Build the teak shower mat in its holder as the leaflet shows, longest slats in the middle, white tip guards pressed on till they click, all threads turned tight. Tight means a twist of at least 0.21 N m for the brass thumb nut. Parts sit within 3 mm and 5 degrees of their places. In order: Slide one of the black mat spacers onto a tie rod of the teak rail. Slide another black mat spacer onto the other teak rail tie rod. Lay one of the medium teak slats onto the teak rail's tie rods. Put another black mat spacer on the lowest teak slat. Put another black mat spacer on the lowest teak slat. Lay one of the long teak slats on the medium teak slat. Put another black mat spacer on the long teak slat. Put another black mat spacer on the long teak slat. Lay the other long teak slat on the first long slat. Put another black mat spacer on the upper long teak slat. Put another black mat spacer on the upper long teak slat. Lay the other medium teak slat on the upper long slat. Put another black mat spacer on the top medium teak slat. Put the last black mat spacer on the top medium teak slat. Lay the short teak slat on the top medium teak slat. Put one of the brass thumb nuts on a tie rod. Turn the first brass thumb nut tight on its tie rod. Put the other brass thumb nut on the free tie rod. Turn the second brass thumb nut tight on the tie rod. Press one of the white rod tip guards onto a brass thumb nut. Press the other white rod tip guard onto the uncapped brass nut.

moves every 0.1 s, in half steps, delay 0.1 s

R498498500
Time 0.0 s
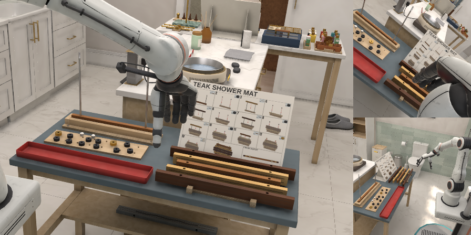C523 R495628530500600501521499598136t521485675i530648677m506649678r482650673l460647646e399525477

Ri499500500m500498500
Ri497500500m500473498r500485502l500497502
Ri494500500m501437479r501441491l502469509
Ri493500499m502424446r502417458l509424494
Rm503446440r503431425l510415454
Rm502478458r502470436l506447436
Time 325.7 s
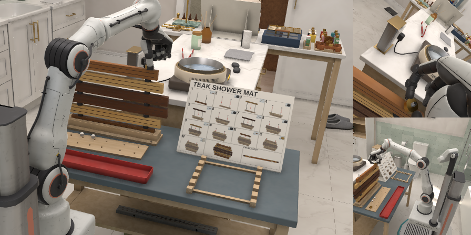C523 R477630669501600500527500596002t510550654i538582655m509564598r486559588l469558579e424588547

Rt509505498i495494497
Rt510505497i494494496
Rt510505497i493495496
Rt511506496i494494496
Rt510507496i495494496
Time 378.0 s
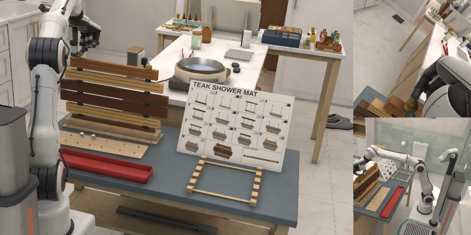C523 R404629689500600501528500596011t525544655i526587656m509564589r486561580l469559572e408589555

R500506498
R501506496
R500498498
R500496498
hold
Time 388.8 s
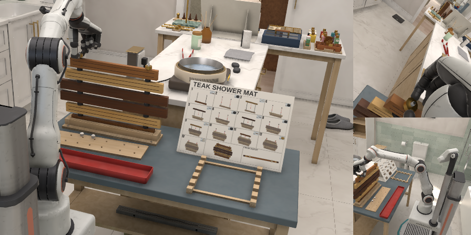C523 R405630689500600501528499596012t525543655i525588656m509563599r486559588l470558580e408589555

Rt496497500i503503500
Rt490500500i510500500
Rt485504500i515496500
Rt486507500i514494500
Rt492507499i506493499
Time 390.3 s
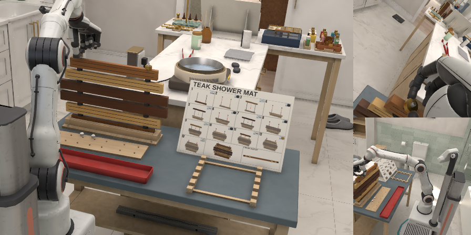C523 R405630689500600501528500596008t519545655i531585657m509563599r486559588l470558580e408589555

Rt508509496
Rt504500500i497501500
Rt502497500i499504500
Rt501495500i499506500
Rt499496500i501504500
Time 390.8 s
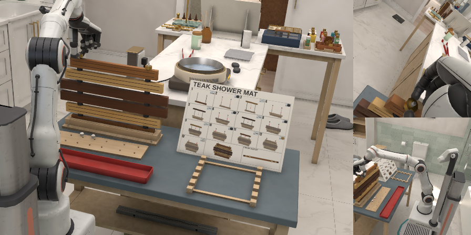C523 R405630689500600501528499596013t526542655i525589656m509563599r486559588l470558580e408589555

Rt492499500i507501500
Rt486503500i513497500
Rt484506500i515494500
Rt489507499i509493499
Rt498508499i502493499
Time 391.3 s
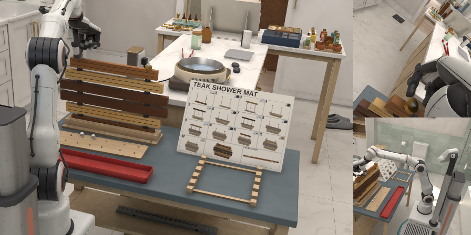C523 R404630689500600501528500596011t510544655i540588657m509563599r486559588l470558580e408589555

Rt505510498i496491497
Rt507510498i494490497
Rt507506499i495493498
Rt507505498i495494497
Rt509504498i495495497
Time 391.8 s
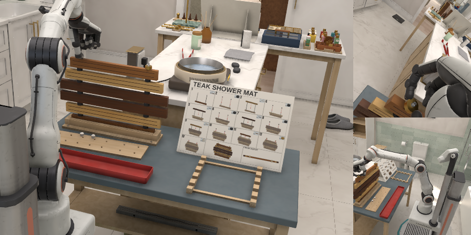C523 R404630689500600501528499596001t511550655i539582656m509563599r486559588l470558580e408589555

Rt510505497i494495496
Rt510505497i493496497
Rt511506496i493495496
Rt510507496i494494496
Rt509508496i495493496
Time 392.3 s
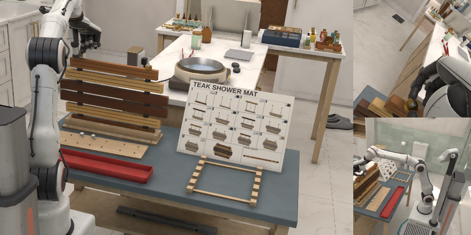C523 R405630689500600501528500596008t520545655i530585656m509563599r486559588l470558580e408589555

Rt508509496i498493497
Rt503498500i498503501
Rt501495500i499506501
Ri499506500
Rt495497500i504503500
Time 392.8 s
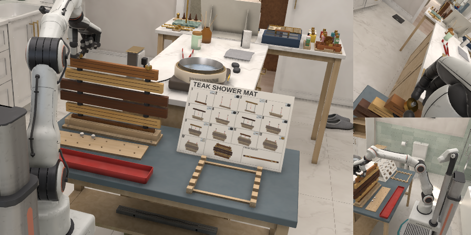C523 R404630689500600501528499596015t526541655i525590657m509563599r486559588l470558580e408589555

Rt488501500i511499500
R503498497t484505500i515495500
Rt486507500i513493500
Rt494507500i505493499
Rt503509499i498491498
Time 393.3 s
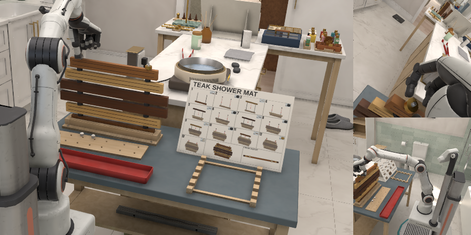C523 R405630689500600501528500596009t508545655i541586657m509563599r486559588l470558580e408589555

Rt507511498i494490497
Rt508507498
Ri495494497
Rt508505498i495495497
Rt509504497i494495496
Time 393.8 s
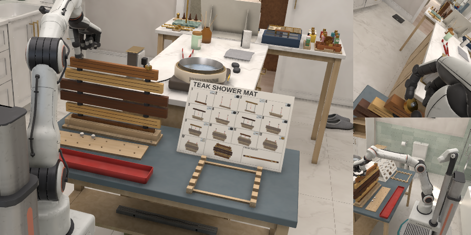C523 R405630689500600501528499596002t512550655i538582657m509563599r486559588l470558580e408589555

Rt510505497i494495496
Rt511505496i493495496
Rt511507496i494495496
Rt510508496i494494496
Rt509509497i497493497
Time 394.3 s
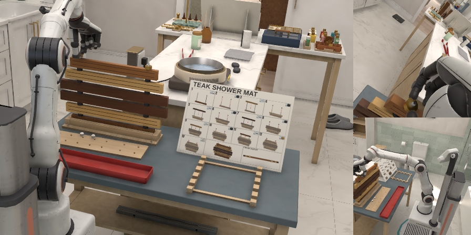C523 R405630689500600501528500596009t521545655i529586656m509563599r486559588l470558580e408589555

Rt504499500i497501500
Rt502497500i499504500
Rt501495500i499505500
R498498498t498497500i502504500
Rt491499500i508501500
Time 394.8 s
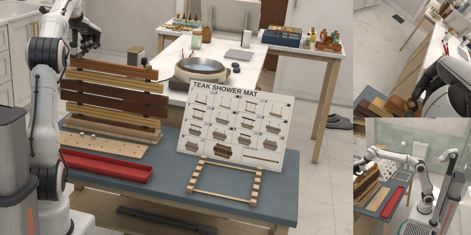C523 R404630689500600501528499596016t526540655i525591656m509563599r486559588l470558580e408589555

Rt485503500i514497500
Rt485506500i515494500
Rt491507499i508493499
Rt499509499i500492499
Rt506510498i495490497
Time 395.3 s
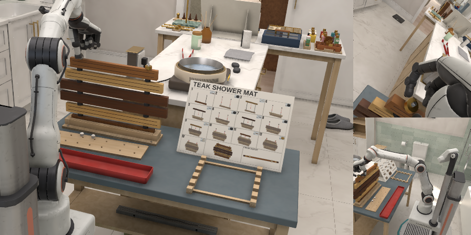C523 R404630689500600501528500596007t508546655i542585656m509563599r486559588l470558580e408589555

Rt507510498i494490497
Rt507506498i495493497
Rt507505498i495494497
Rt509505498i495495497
Rt510505497i494495496
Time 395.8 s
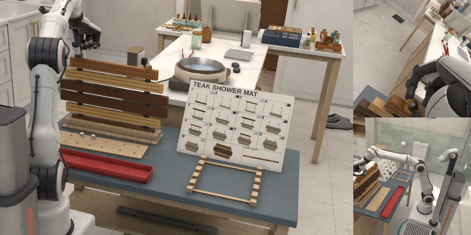C523 R404630689500600501528499596003t512549655i538582656m509563599r486559588l470558580e408589555

Rt511505497i493495496
Rt512506496i493494496
Rt511507496i494494496
Rt510509496i496493496
Ri498493497
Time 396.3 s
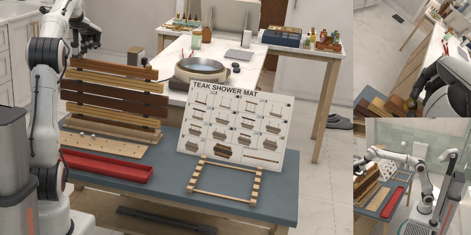C523 R405630689500600501528499596010t522544655i527586656m509563599r486559588l470558580e408589555

Rt503498500i498503500
Rt502495500i499506500
Rt500495500i500505500
Rt494498500i506502500
Rt487502500i512498500
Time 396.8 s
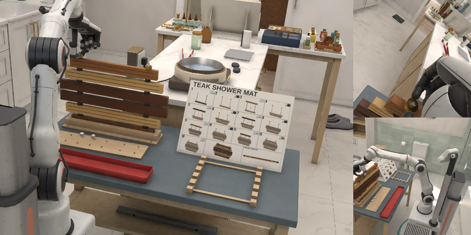C523 R404630689500600501528499596017t526540655i525592656m509563599r486559588l470558580e408589555

Rt484506500i515495500
Rt488507500i511493500
Rt496508499i504493499
Rt504509499i497491498
Rt507510498i494490497
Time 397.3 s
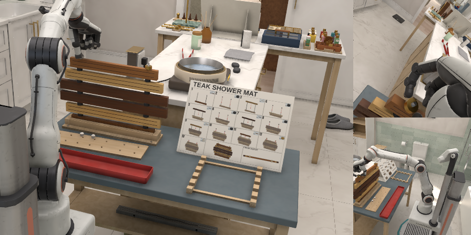C523 R404630689500600501528500596004t509548655i541584656m509563599r486559588l470558580e408589555

Rt507507498
Rt508506498i495493497
Rt508505497i494494496
Rt510505497i493495496
Rt511506497i493495496
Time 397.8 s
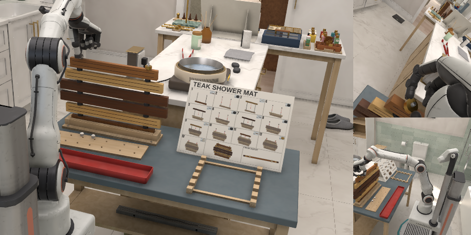C523 R405630689500600501528499596004t512548655i537583657m509563599r486559588l470558580e408589555

Rt511506496i493494496
Rt511507496i494493496
Rt509508496i494493496
Rt508509497i497493497
Rt503499500i498502500
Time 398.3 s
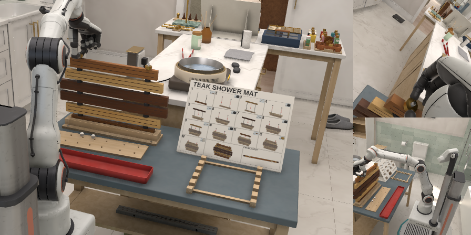C523 R405630689500600501528500596010t525544655i526586656m509563599r486559588l470558580e408589555

Rt501496500i499505500
R498498498t500495500i499505500
Rt496497500i503503500
Rt490500500i510500500
Rt485504500i515496500
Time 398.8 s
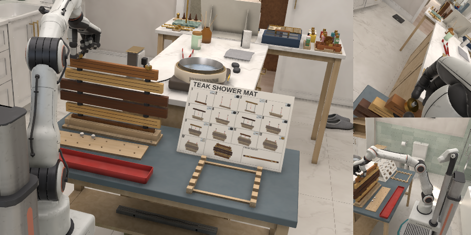C523 R404630689500600501528500596017t524540655i527592657m509563599r486559588l470558580e408589555

Rt485507500i514494500
Rt492507499i506493499
Rt501509498i499492498
Rt506510498i494490497
Rt508508499
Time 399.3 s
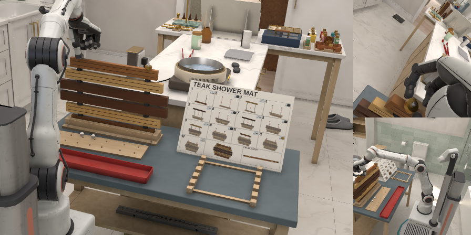C523 R404630689500600501528500596002t510549654i540582655m509563599r486559588l470558580e408589555

Ri495494498
Rt508505498
Rt508504497i494495496
Rt510504497i494495496
Rt510505497i493495496
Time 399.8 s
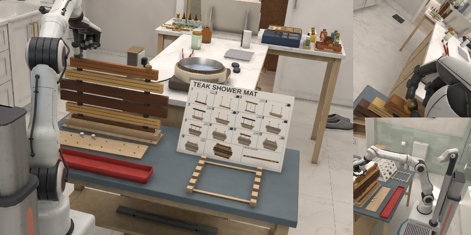C523 R405630689500600501528500596005t514548655i536583656m509563599r486559588l470558580e408589555

Rt510506497i493494497
Rt510507497i494494497
Rt509508497
Rt505499500i498501500
Rt503497500i499504500
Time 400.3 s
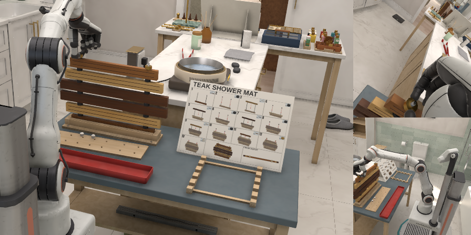C523 R405630689500600501528499596009t525544655i526586656m509563599r486559588l470558580e408589555

Rt502495499i499506500
Rt498496500i500504500
Rt492499500i507502500
Rt485503500i513497500
Rt484506500i515494500
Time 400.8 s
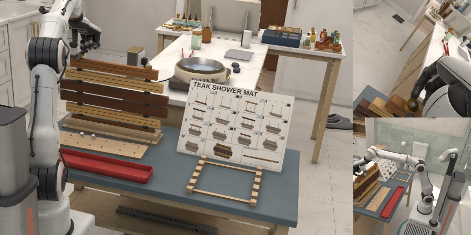C523 R404630689500600501528500596017t521540655i530592657m509563599r486559588l470558580e408589555

Rt489507500i509493500
Rt498508499i502493499
Rt505510498i496491497
Rt507510497i494490496
Rt507506498i495493497
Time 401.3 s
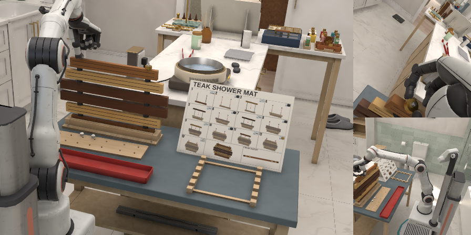C523 R404630689500600501528500596001t510550654i540582656m509563599r486559588l470558580e408589555

Rt507505498i495494497
Rt508504498i494495497
Rt509504498i494495497
Rt510505497i493495496
Rt511506497i494495497
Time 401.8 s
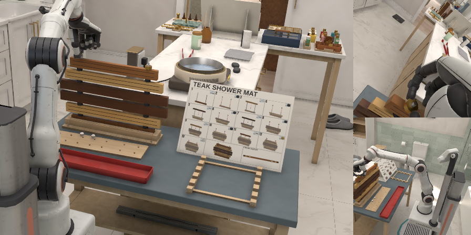C523 R404630689500600501528499596006t515547655i534584657m509563599r486559588l470558580e408589555

Rt510507496i494494496
Rt510508496
Ri498493497
Rt503498500i498502500
Rt502496500i499505500
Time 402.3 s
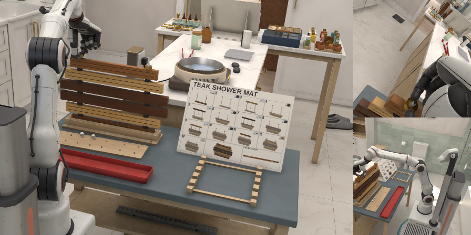C523 R405630689500600501528499596010t525544655i526586656m509563599r486559588l470558580e408589555

Rt500495500i499505500
Rt495497500i504503500
Rt488501500i511499500
Rt484505500i515496500
Rt486507500i513494500
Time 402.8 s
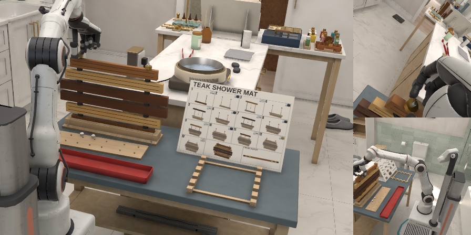C523 R404630689500600501528500596015t517540655i533591657m509563599r486559588l470558580e408589555

Rt494507499i505493499
Rt503509499i498491498
Rt507510498i494490497
Rt508507499i495493497
Ri495494497
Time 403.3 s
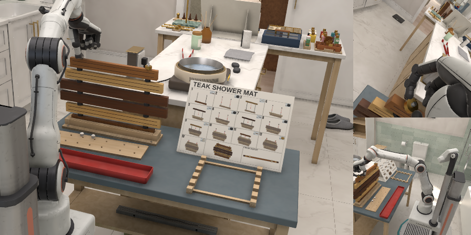C523 R404630689500600501528500596001t511550655i539581656m509563599r486559588l470558580e408589555

Rt508505498i495495497
Rt509504498i494495497
Rt510504497i493495496
Rt511505496i493495496
Rt511507496i494494496
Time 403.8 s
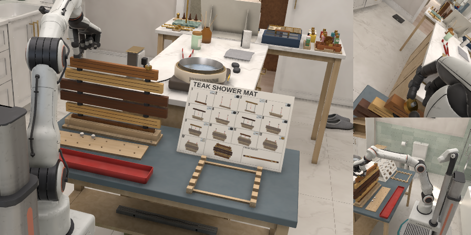C523 R405630689500600501528500596007t516546655i533585657m509563599r486559588l470558580e408589555

Rt510508497i495493497
Rt509509497i497493497
Rt505500500i498501500
Rt503497500i499504500
Rt501496500i499505500
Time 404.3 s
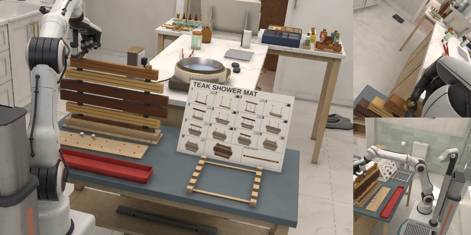C523 R405630689500600501528499596011t526543655i525588657m509563599r486559588l470558580e408589555

Rt498497500i502504500
Rt490499500i508501500
Rt485503500i514497500
Rt484506500i514494500
Rt491507499i508493499
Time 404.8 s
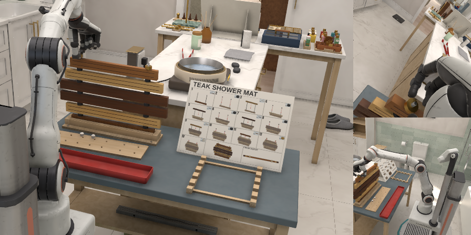C523 R404630689500600501528500596014t514542655i536590657m509563599r486559588l470558580e408589555

Rt499508498i500492498
Rt506510498i495490497
Rt507510498i494490497
Rt507506499i495493498
Rt508506498i495494497
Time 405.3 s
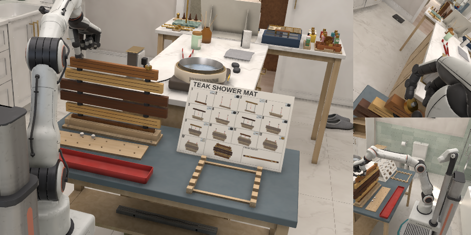C523 R404630689500600501528499596002t510550655i539582656m509563599r486559588l470558580e408589555

Rt509505497i495495496
Rt510505497i494495496
Rt511505497i493495496
R500500498t512506497i493494497
Rt511507496i494493496
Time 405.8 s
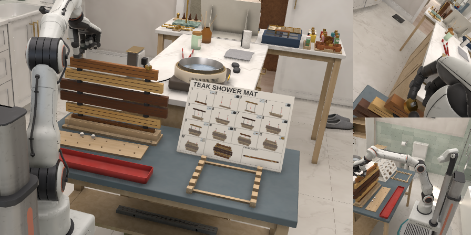C523 R405630689500600501528499596008t517545655i531586657m509563599r486559588l470558580e408589555

Rt510509496
Ri499493497
Rt503498500i499503500
Rt502495500i499506500
Rt500495500i500505500
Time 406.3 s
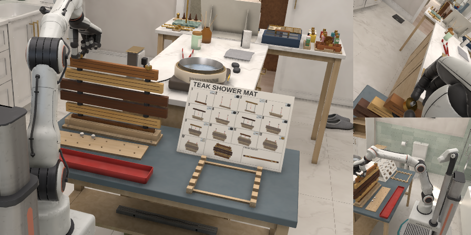C523 R405630689500600501528499596012t525543655i525588656m509563599r486559588l470558580e408589555

Rt494498500i505502500
Rt487502500i512498500
Rt484506500i515495500
Rt488507500i511494500
Rt496508499i503493499
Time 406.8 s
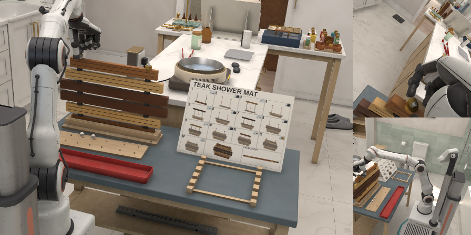C523 R404630689500600501528500596011t511543655i539588656m509563599r486559588l470558580e408589555

Rt504509499i497491498
Rt507510498i494490497
Rt508507498
Ri495494497
Rt509505497i495494496
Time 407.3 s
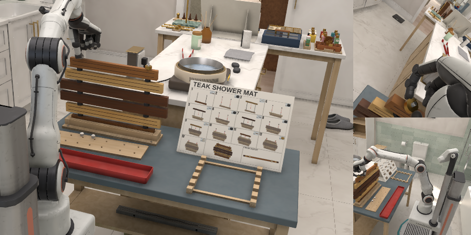C523 R405630689500600501528499596002t511549655i539582657m509563599r486559588l470558580e408589555

Rt510505497i494494496
Rt511506497i493495496
Rt511507497i493494497
Rt510508496i493494496
Rt509508496i495493496
